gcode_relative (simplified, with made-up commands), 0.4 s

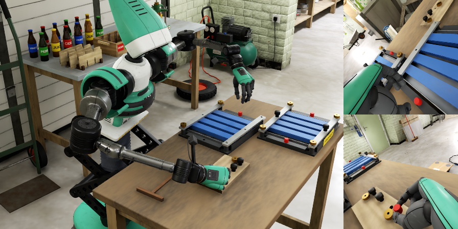R 575 -250 58, -20 77 -60, 97 25 0, 5, tips 15 33 124, 16 60 125, 7 45 62, -10 43 56, -22 42 51. L 472 282 105, 6 -3 -100, -79 61 -7, 34, tips 15 -22 124, 24 -71 125, 6 -71 125, -10 -40 66, -22 -39 60. Base. Camera 995 -1469 940, -40 80 -45, 90 44 0

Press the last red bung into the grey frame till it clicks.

T1 G91 G1 X1.1 Y-2.6 Z-10.4 A2.2 B0.3 C0.2 S0.0
T2 G91 G1 X0.0 Y0.0 Z0.0 A0.0 B0.0 C0.0 S33.7
